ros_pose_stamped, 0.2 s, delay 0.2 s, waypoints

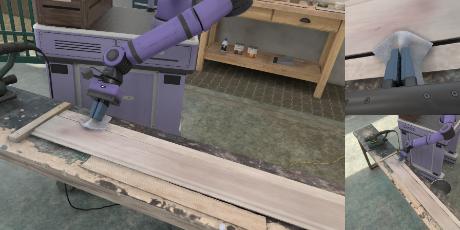R 24 -724 816, -23 -66 -72, -94 35 -2, 3. Camera 227 -1479 1285, 3 86 -50, 100 2 9
pose: {position: {x: 0.0239, y: -0.7236, z: 0.8160}, orientation: {x: 0.527, y: -0.763, z: 0.221, w: 0.302}}
gripper: {position: 0.0029}

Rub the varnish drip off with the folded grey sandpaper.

pose: {position: {x: 0.0243, y: -0.7235, z: 0.8154}, orientation: {x: 0.527, y: -0.763, z: 0.221, w: 0.302}}
gripper: {position: 0.0000}
